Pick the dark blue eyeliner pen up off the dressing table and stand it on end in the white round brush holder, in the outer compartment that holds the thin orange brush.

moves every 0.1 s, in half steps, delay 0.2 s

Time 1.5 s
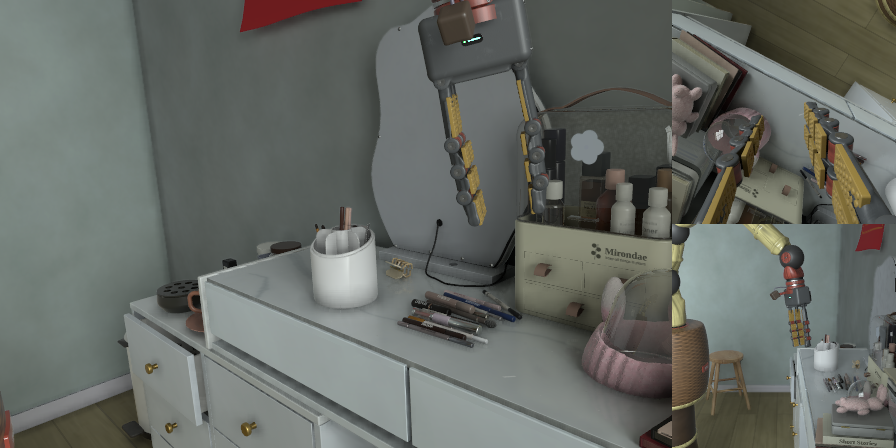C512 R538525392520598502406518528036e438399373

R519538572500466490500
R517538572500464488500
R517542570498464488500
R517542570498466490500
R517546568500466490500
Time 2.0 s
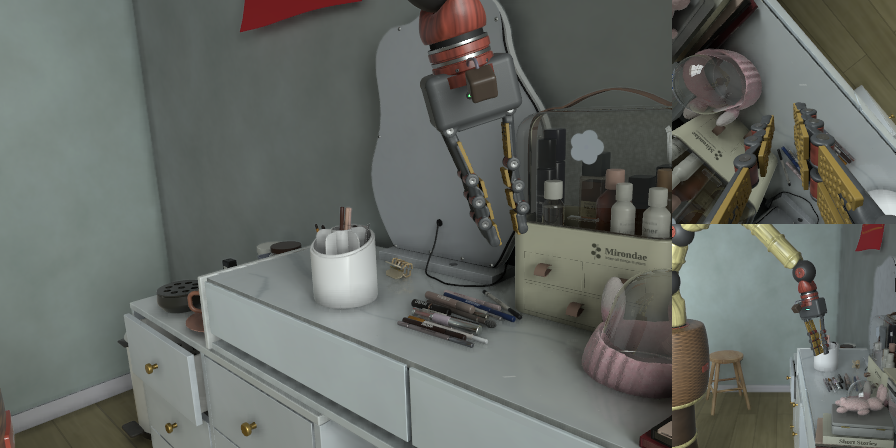C512 R544536412527596508404527495022e444407382

R519548564500464490500
R519550562500464490500
R521552560498466490500
R523558556498466490500
R525566554500468490500
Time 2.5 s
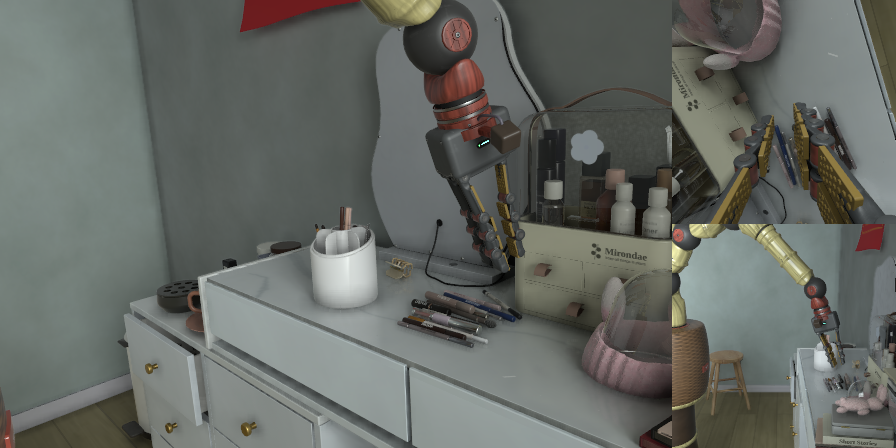C512 R549549429530594515412534467022e450416389

R529572544500476492500
R531574535
R526562522502498498500
R518544508
R512520500502500498500
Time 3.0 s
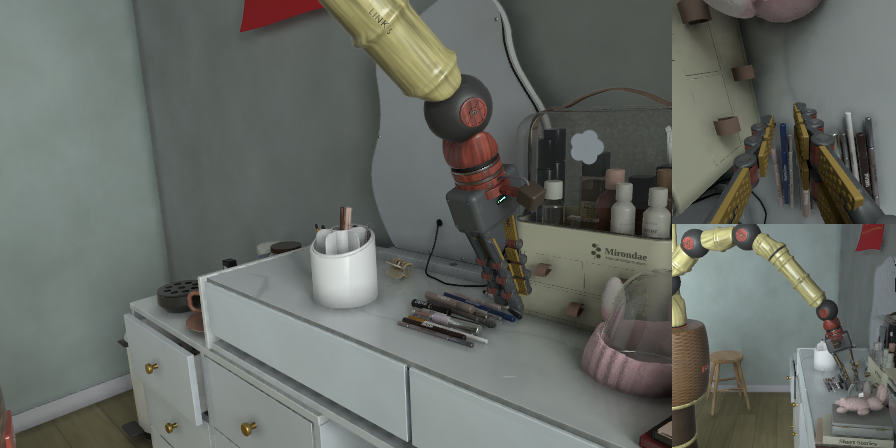C512 R558570443531593520423537449022e461438397

hold
R500496498
hold
hold
hold
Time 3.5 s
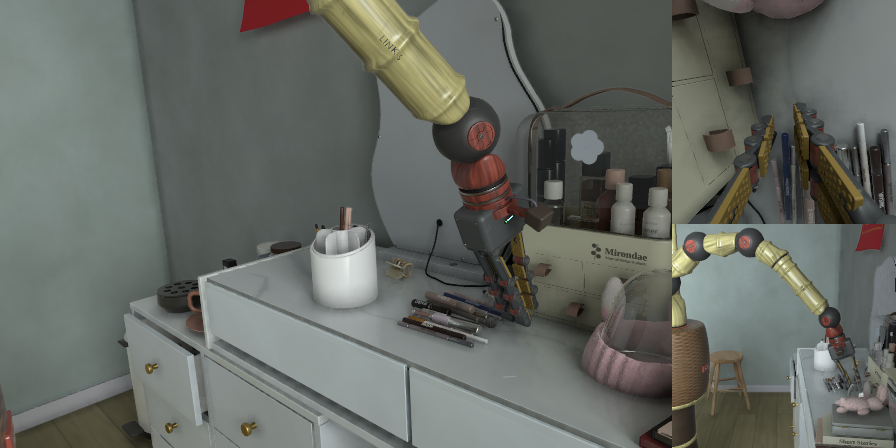C512 R559573443532592521423538449022e462441397

R498496498
R498494496
hold
R498494498
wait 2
R498496500500500502492
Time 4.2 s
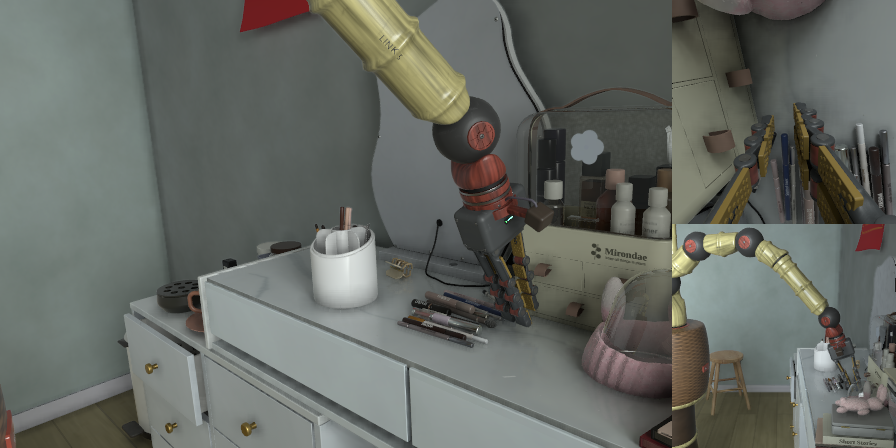C512 R559573443532592521423538449022e462441397

R502500502496500506500
R506502502492500512500
R506504502490500514500
R506502500490500514500
R504502500492502514500
R504504500
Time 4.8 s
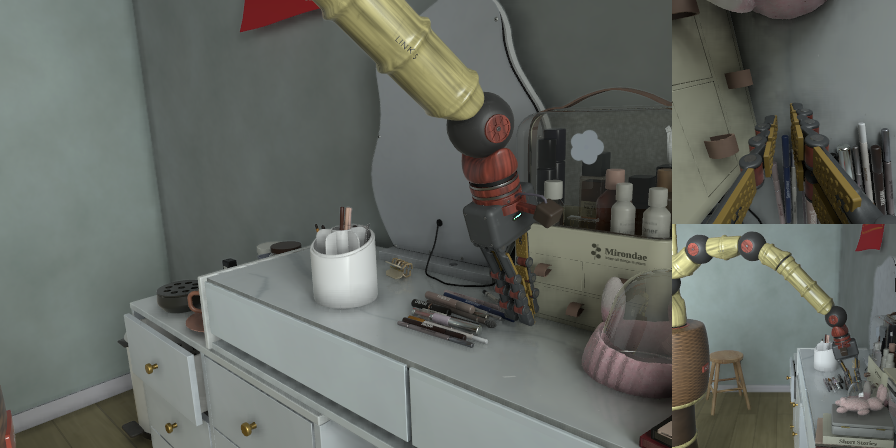C512 R561574443524596515420528447014e465447400

R502506500
R500506500
R500506500
R500508500
R500508500
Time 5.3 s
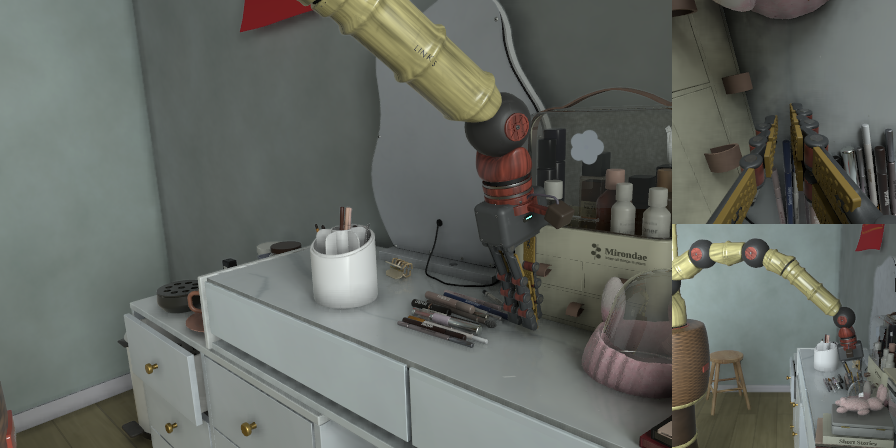C512 R562576444519597512418523447014e467451400

R500508500
R498496498
hold
hold
hold
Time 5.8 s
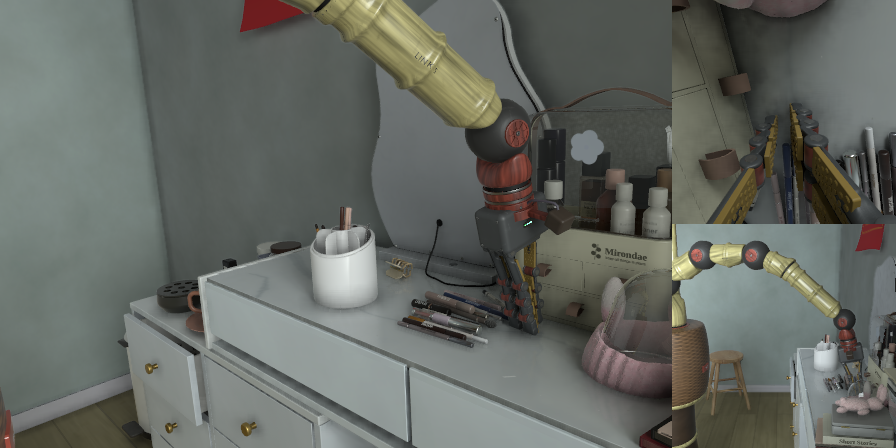C512 R562578444519597512418523447014e467453401

hold
hold
R494496502498498502500
R490496508498496502500
R488496516
R484496520
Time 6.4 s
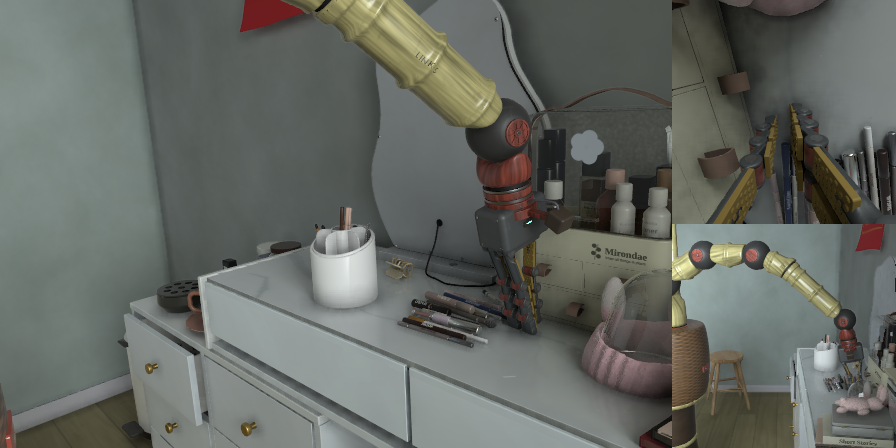C512 R562578444518598512418522446014e467453401

R484496524496500506500
R484498524494500510500
R488502516496500508500
R492502508498500504487
R494504504
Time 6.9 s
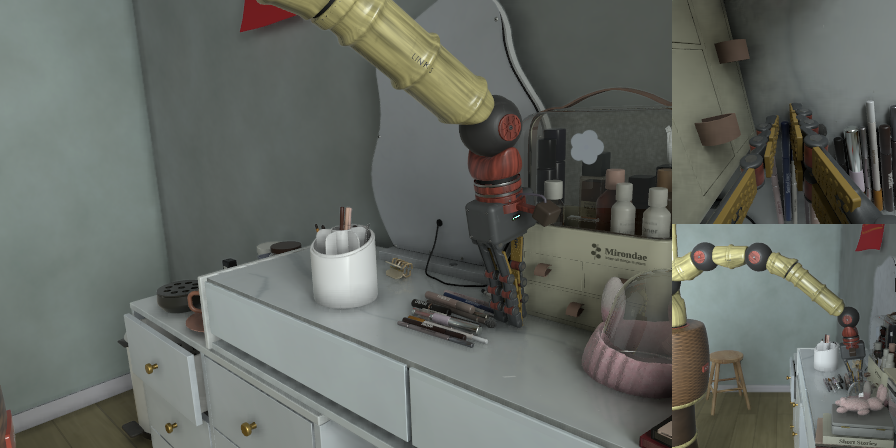C512 R558577450514599509418517445013e467454405

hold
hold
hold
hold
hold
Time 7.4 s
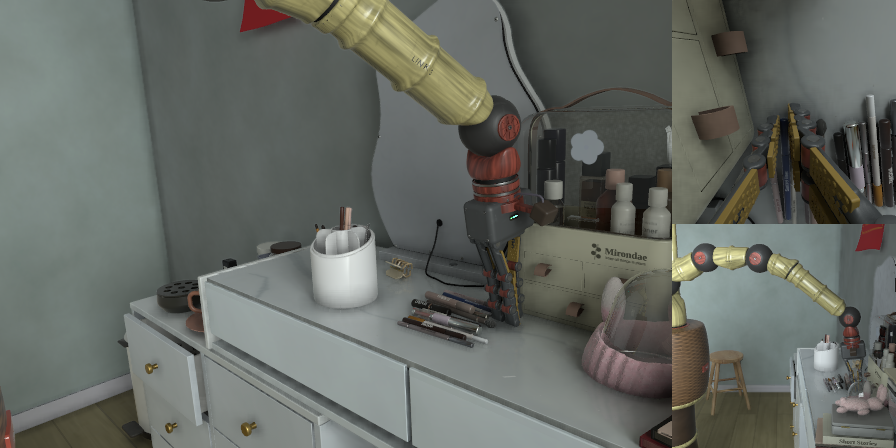C512 R558578451513599508418515445009e467456406

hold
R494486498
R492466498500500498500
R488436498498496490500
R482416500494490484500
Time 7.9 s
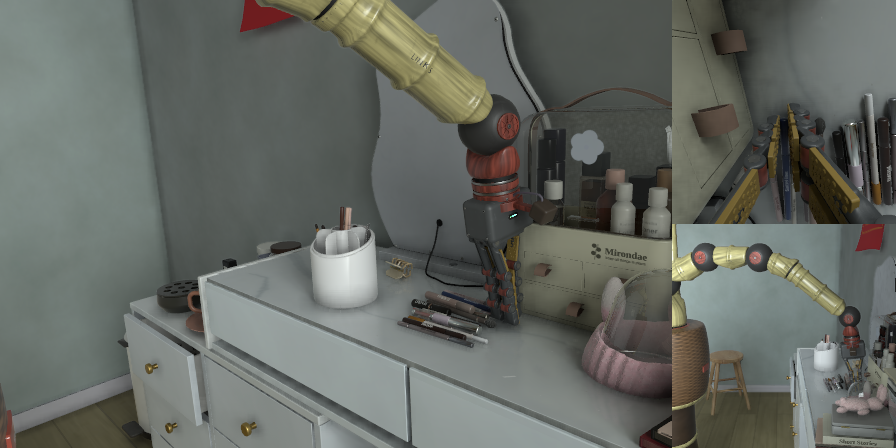C512 R557577451513599508418515445009e466455406

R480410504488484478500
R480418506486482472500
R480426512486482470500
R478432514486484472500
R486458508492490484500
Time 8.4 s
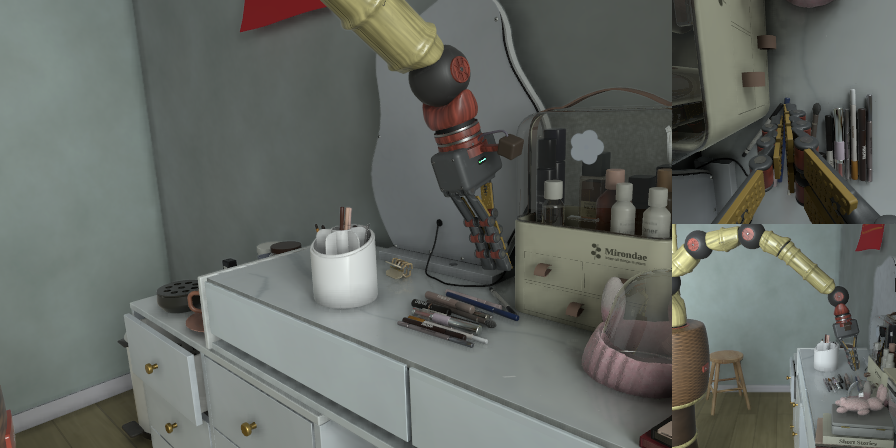C512 R553556452532595504430527434000e455433406

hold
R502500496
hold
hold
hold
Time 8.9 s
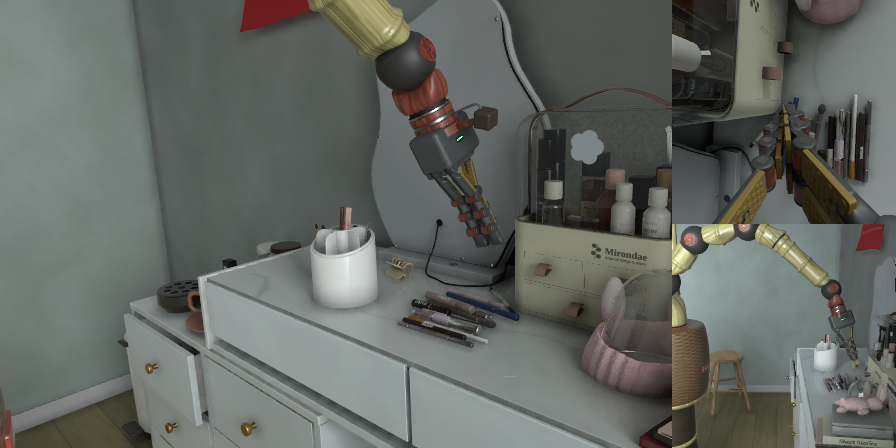C512 R551549454541591502437530429000e448425407

R502504492502502502520
R510516488506504506500
R516530484508508512500
R520538482512512516500
R522548480514514520500
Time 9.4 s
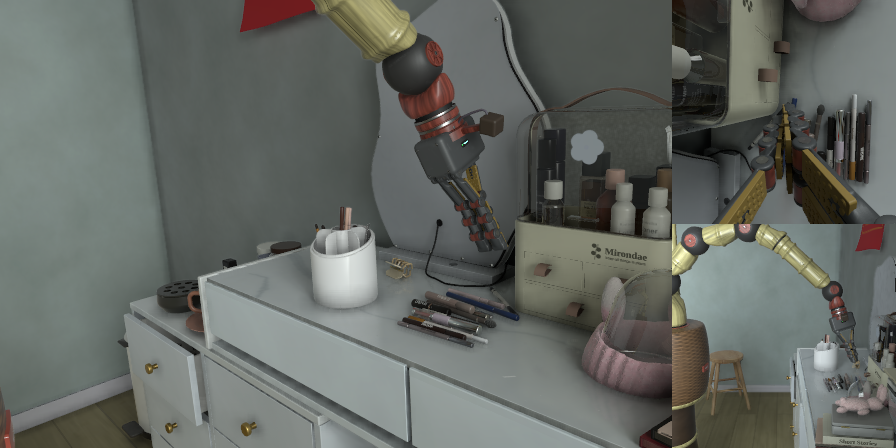C512 R553553453537593503433529432000e452429406

R522554482516514520500
R518554488514512518500
R512546494512512516500
R508536496508508510500
R506526498
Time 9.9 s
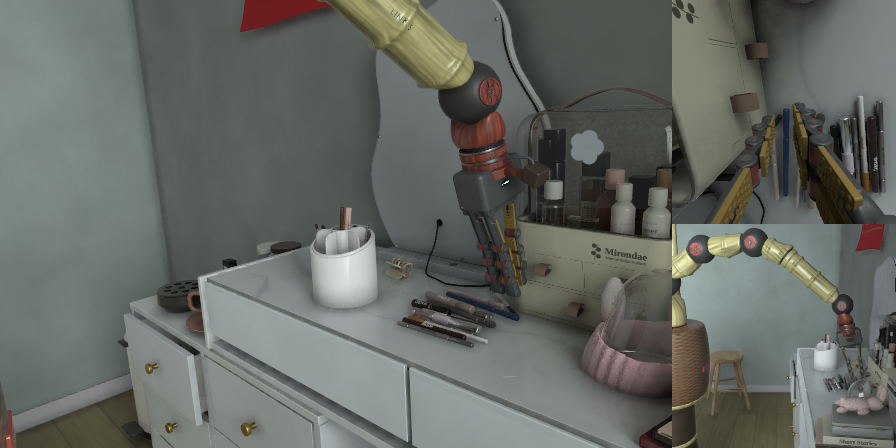C512 R558566449521597510421523443020e461441404

R502512500502500500500
hold
R498494498
hold
hold
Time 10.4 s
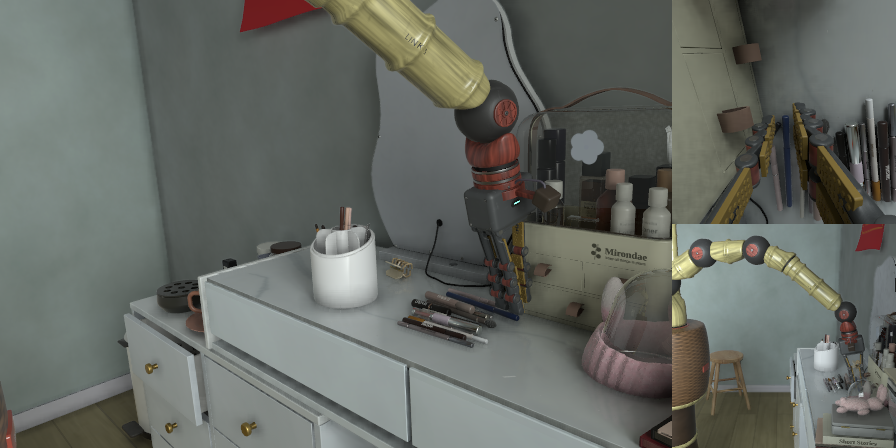C512 R559572449519597513419522446020e465448403

hold
R500504498500500500494
R502510498498500502500
R502516498
R502518500498500502500
R502516500
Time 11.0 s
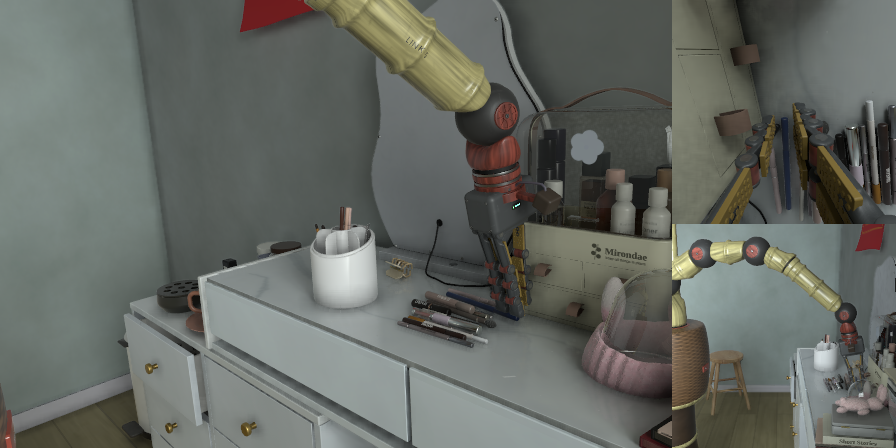C512 R560573449518598512419521445020e466450403

R502510500
R496504502500500502500
R492498506498500502500
R492496508498500502500
R492500508500500500486
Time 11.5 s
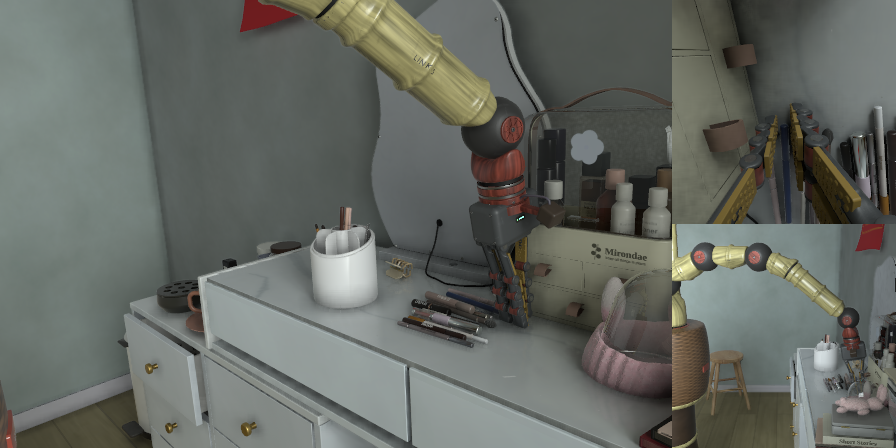C512 R560578450516598511419519445014e467455405

hold
R496500502
hold
hold
hold
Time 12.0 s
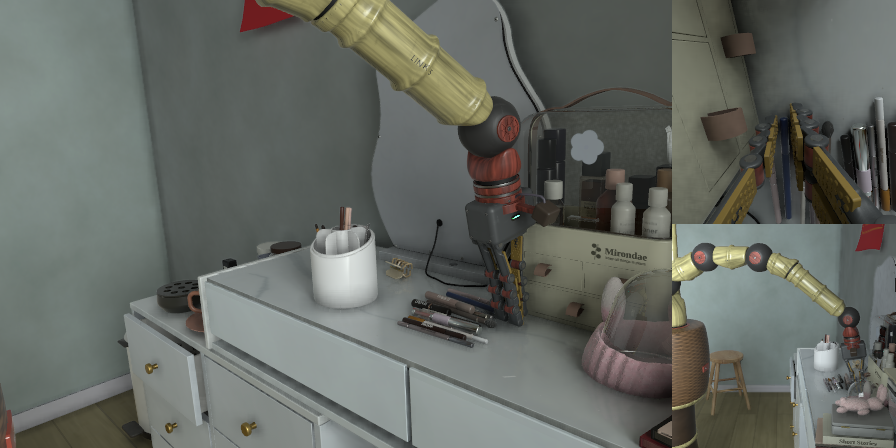C512 R559578452516598510418519445014e467455405

hold
hold
hold
hold
R496500498500500502510
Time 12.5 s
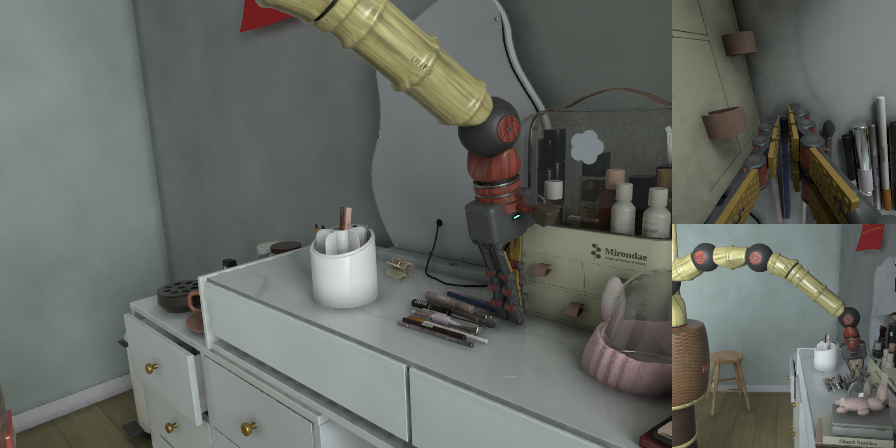C512 R559578452516598510418519445009e467455405

R496500498500500502505
hold
hold
hold
R498500498
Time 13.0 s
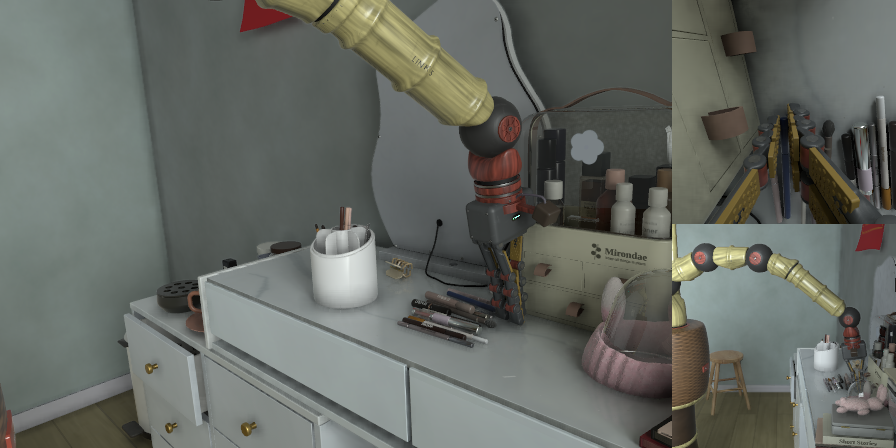C512 R559578452515598511418518445009e467455405

hold
R496502500
R496504502500500500487
hold
hold
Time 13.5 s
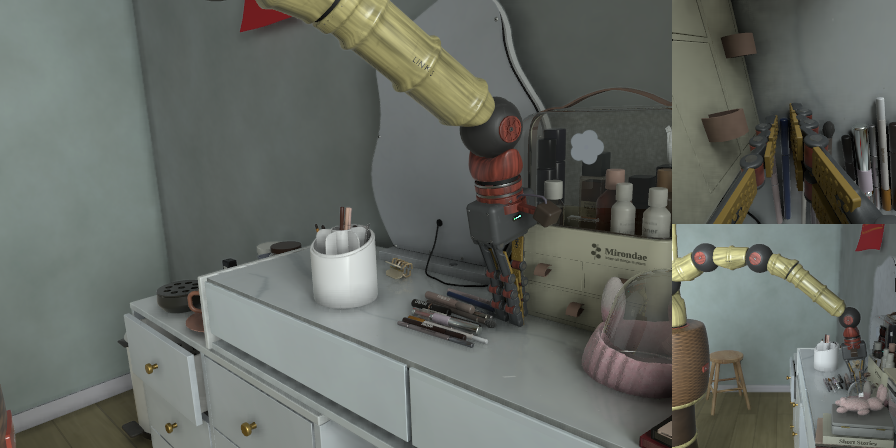C512 R560578452515598510418518445013e467456405

hold
hold
hold
hold
hold
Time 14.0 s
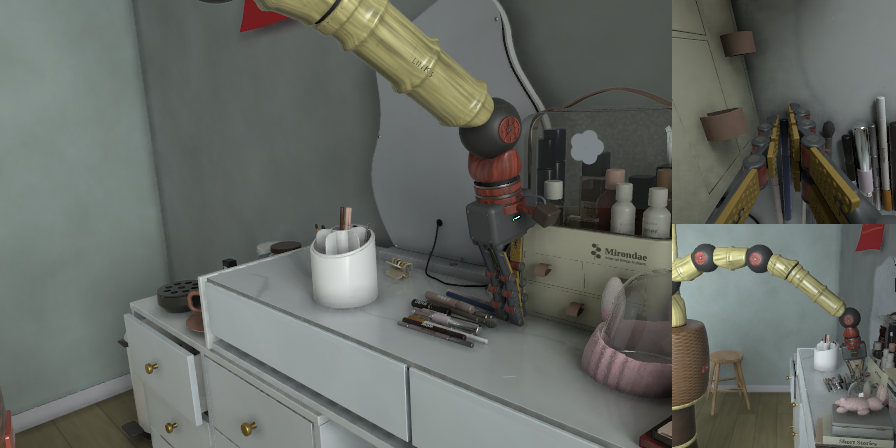C512 R559578452515598510418518445009e467456406

R494484498
R490466498500498498500
R486434498496494492500
R480416498492490484500
R478410502490488476500
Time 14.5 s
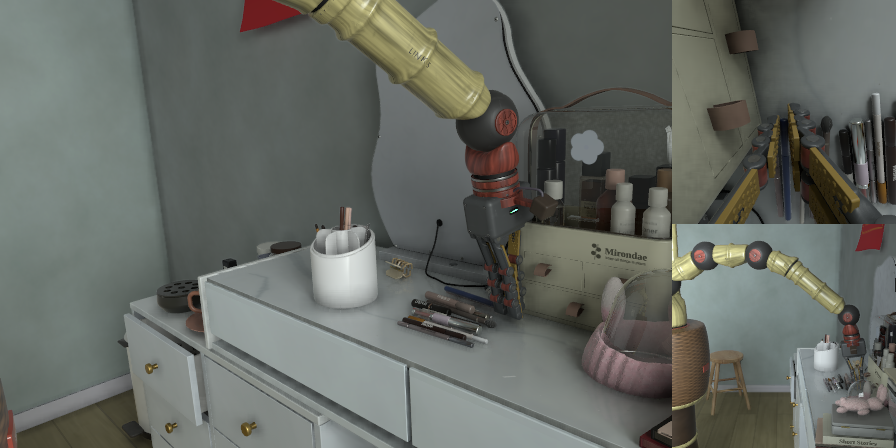C512 R558572452518598510420520443009e464448405

R478420506486484474500
R478426512484482472500
R478428514486484470500
R474426518486484470500
R470426520486482470500
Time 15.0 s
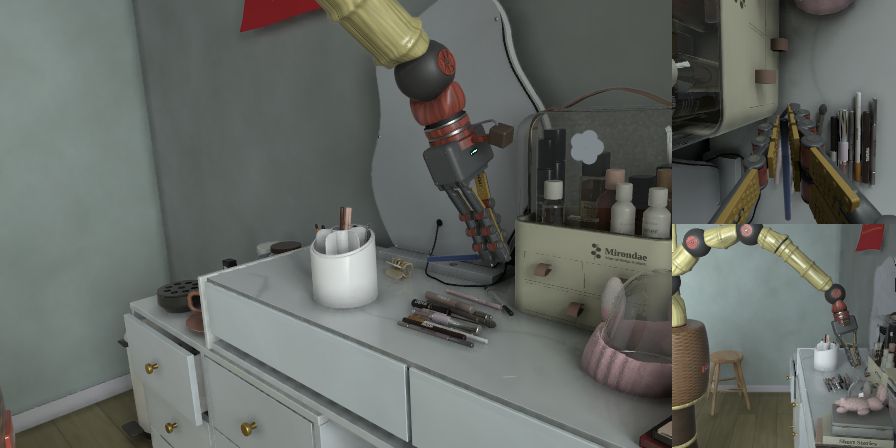C512 R552551454542591503436532430009e449426407

R468428521486482470500
R468432523486482470500
R466434525486482470500
R464436527486482470500
R461438531486482470500
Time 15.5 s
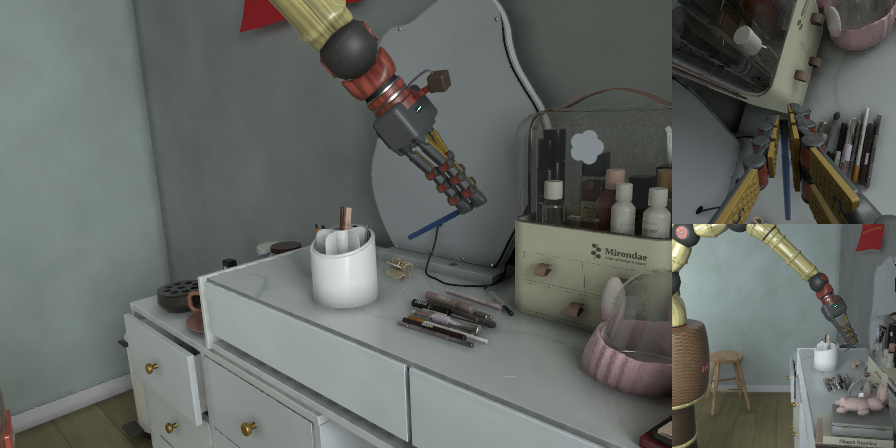C512 R544533461563577502457537418009e435417408

R461440531486484470500
R459444533486484470500
R455446535488482470500
R453450537488482470500
R451452539486482470500
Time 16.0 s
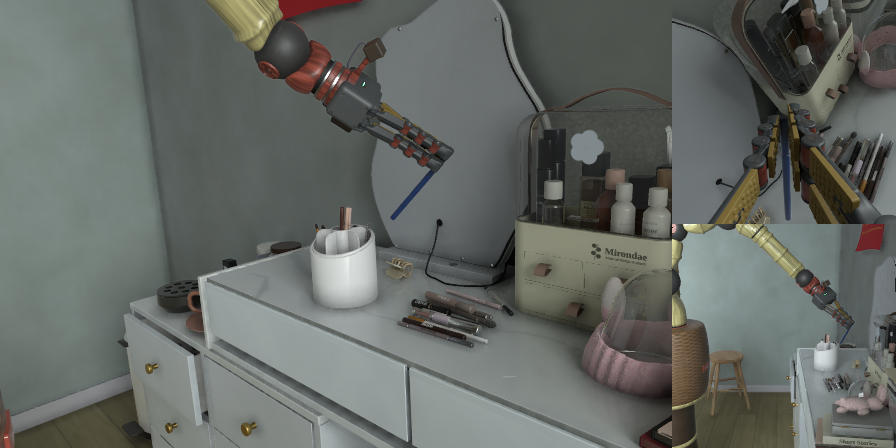C512 R533518470582557505482534408009e419414407

R449456539486482470500
R447462541486482470500
R445466541486482470500
R443470541486482470500
R439476539488482470500
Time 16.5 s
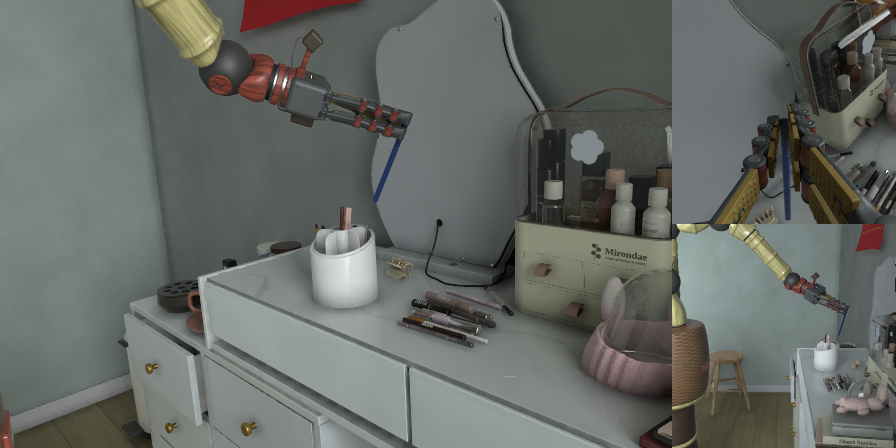C512 R519506482593533515507524403009e407415407

R437480539489482468500
R435490539487482468500
R433502535486482470500
R428518527490486478500
R428532517494492486500
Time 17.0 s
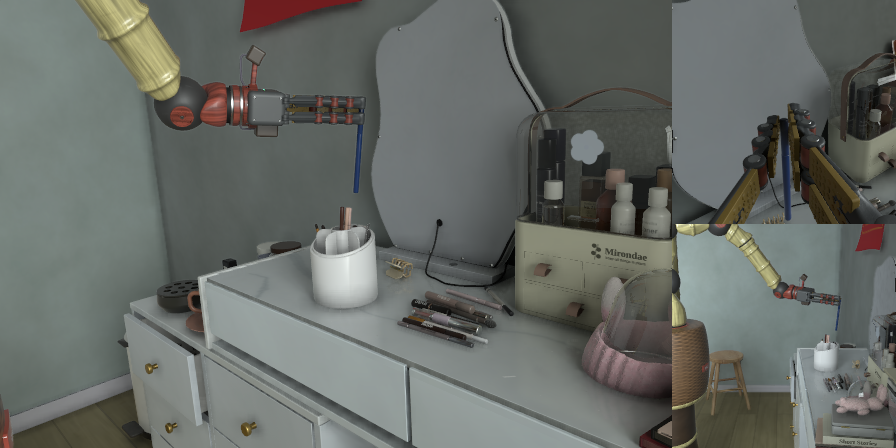C512 R500502495595506530530505405009e399421411

R448534501496496492500
R474528488
R492516486
hold
Re498512502
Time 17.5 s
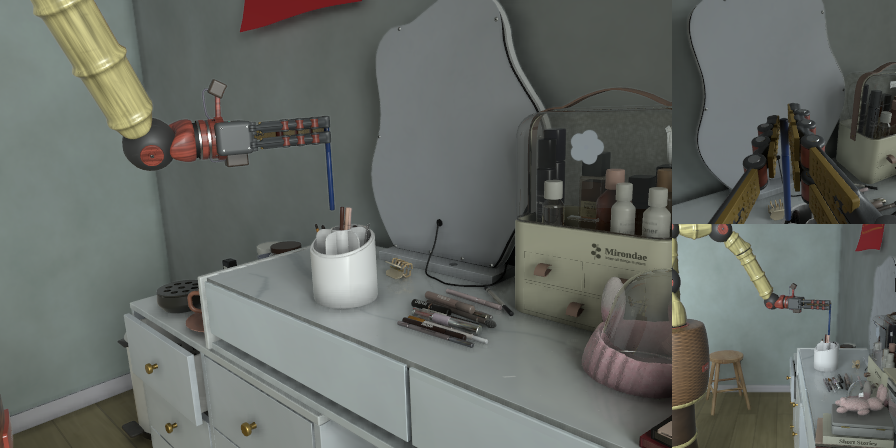C512 R488510497594500534534500406009e397426415

hold
hold
hold
hold
R500496494
hold
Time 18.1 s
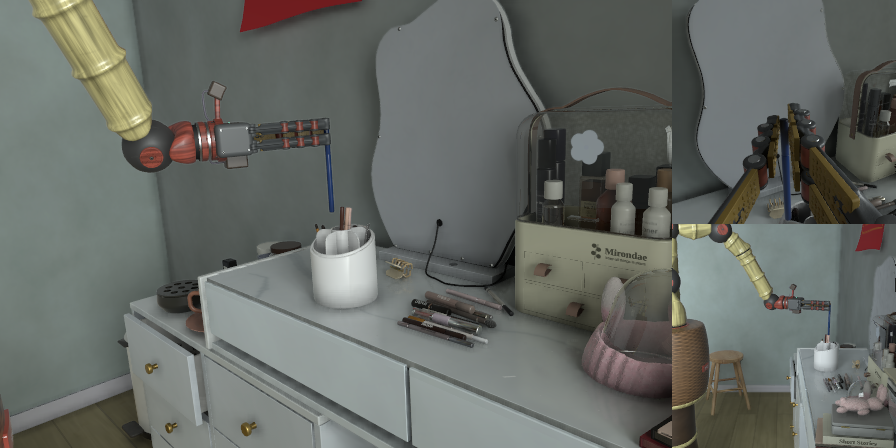C512 R488510497594500534534500406009e396427415

hold
hold
R500514496
R500532496
R498552496
R498564498
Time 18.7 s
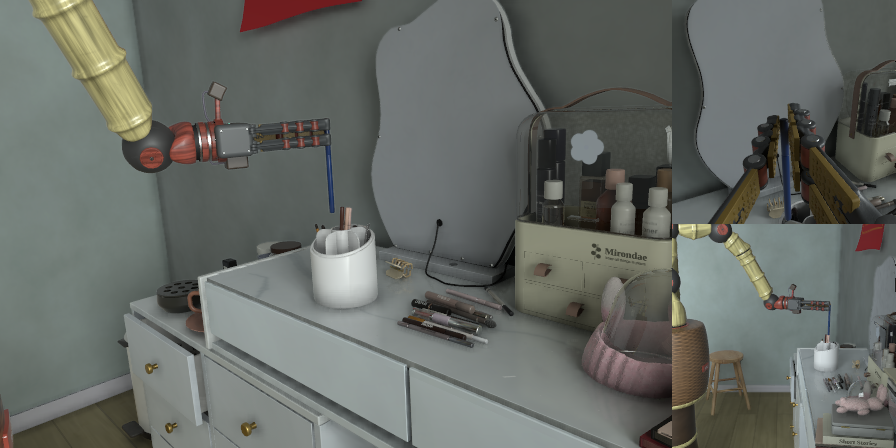C512 R489511496594500534534500406009e397428415

R498570498
R500572498
R498572496
R498568494
R498552496
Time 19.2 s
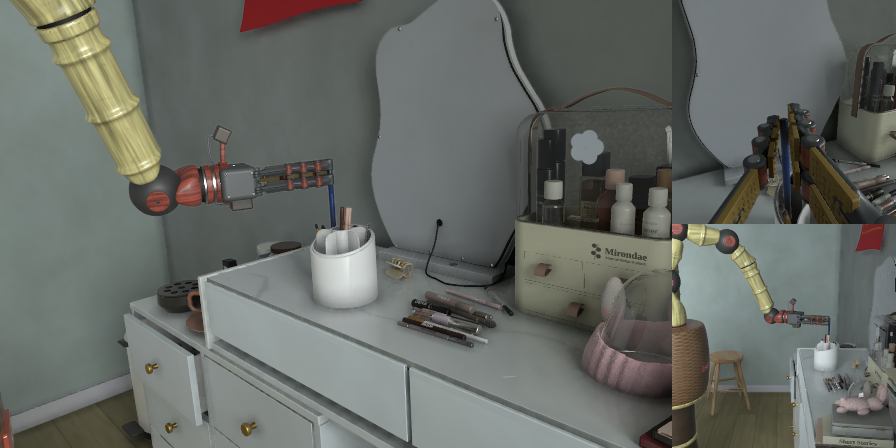C512 R489530496594500534534500406009e400441423

R500536496
R498518496
hold
hold
R500494498
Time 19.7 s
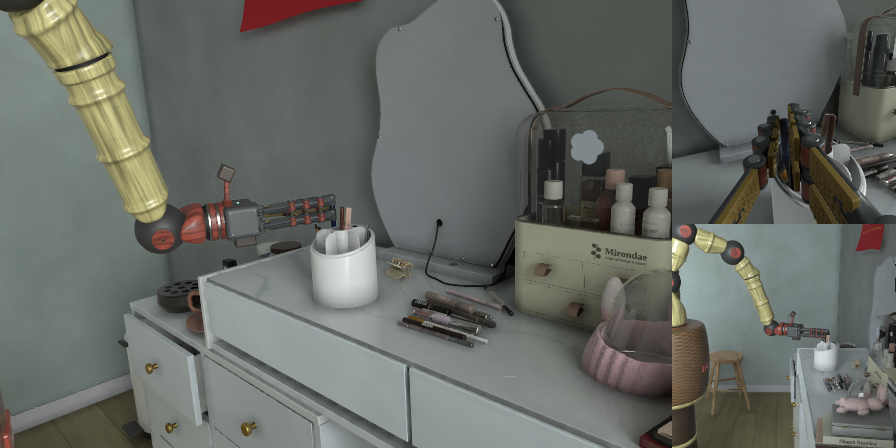C512 R489544496594500534534500406009e402451427

hold
hold
hold
R500496500
hold
R498496498
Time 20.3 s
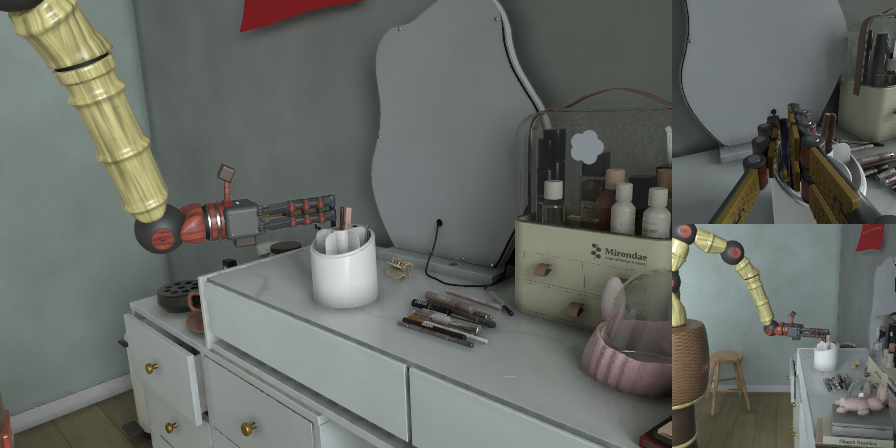C512 R489543496594500534534500406009e402451427

hold
hold
Re498512500
R500498498
R500504498
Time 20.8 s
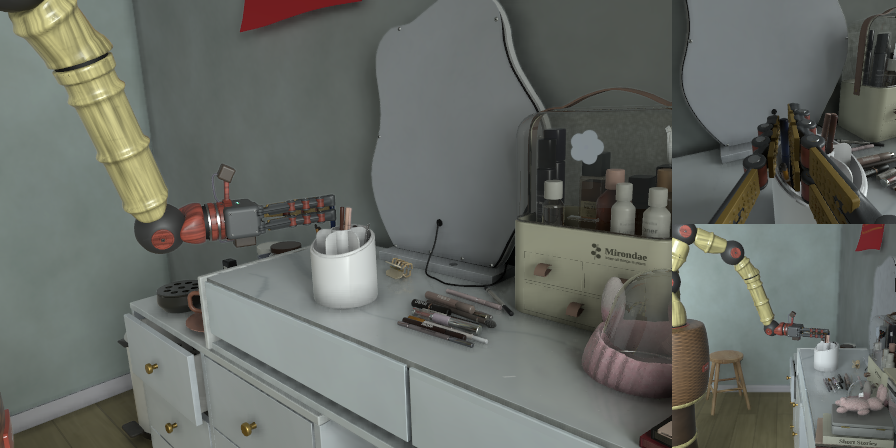C512 R488543496594500534534500406009e402451427

R500506496
R498506496
R498506496
R500496496
hold
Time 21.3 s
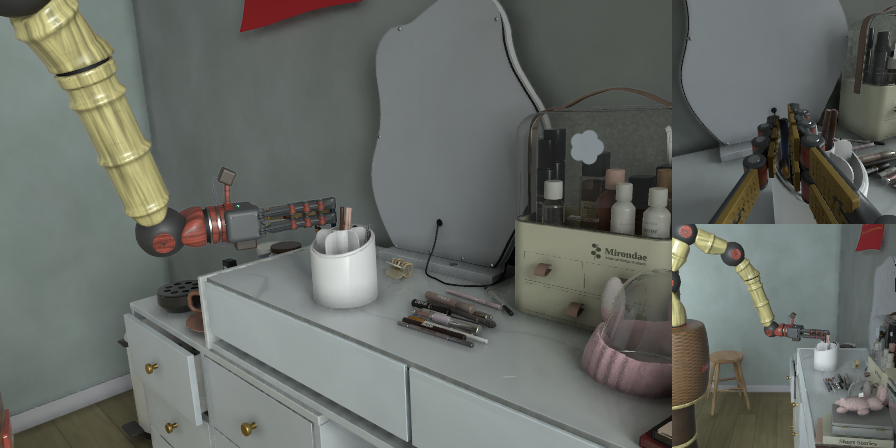C512 R489545496594500534534500406009e402453427

R500496498
hold
hold
hold
R498496496502500500517
hold
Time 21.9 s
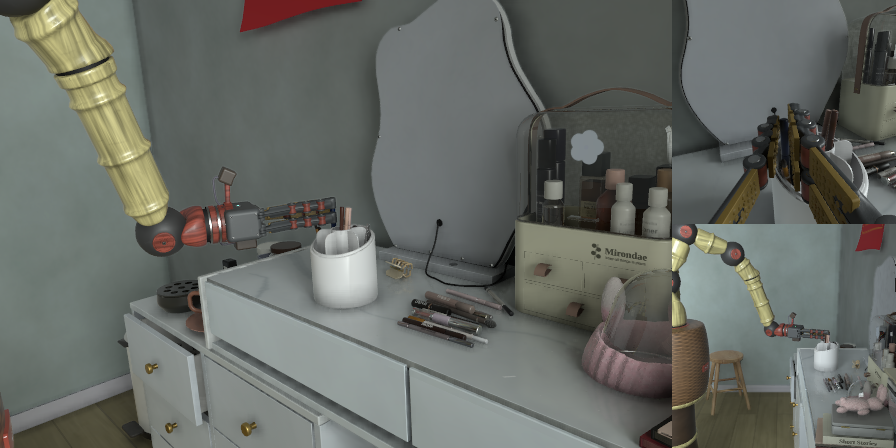C512 R489545496594500534534500406009e402452427

hold
hold
hold
hold
hold
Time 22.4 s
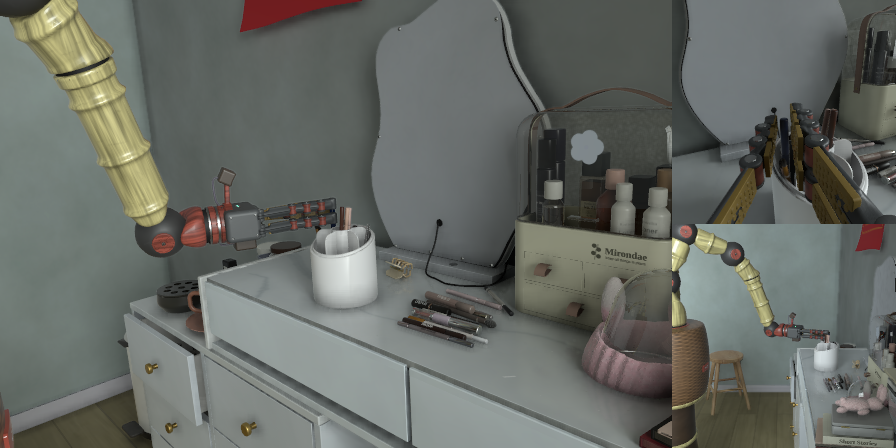C512 R488545496594500534534500406018e402453427

hold
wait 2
R496478496
R488458494
R468442487
R448436479
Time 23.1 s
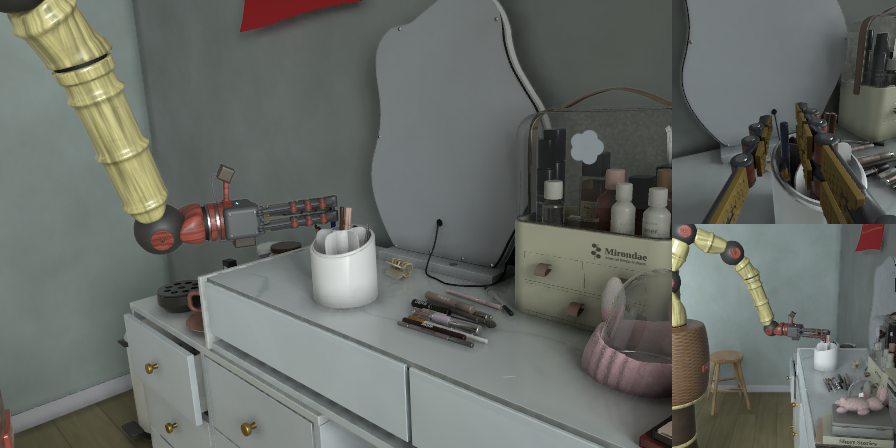C512 R487541496594500534534500406026e401449426

R434440473
R428454471
R440470475
R460482483
R482492492
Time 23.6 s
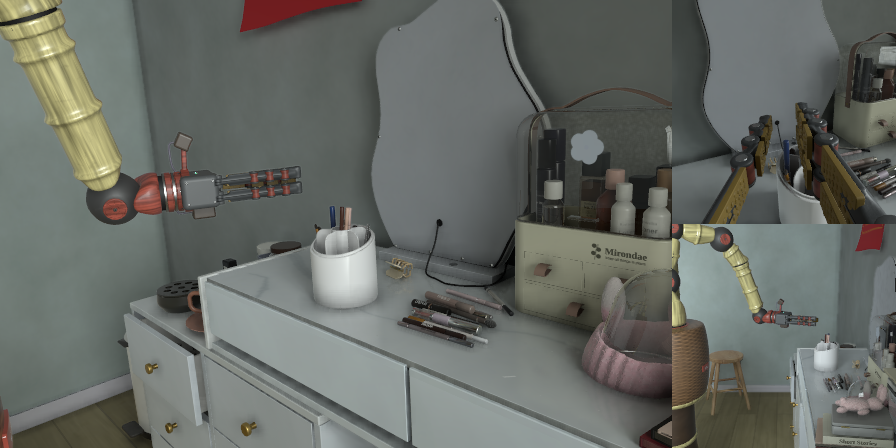C512 R471528490594500535535500406026e390435419

R494496496
hold
hold
hold
hold
hold
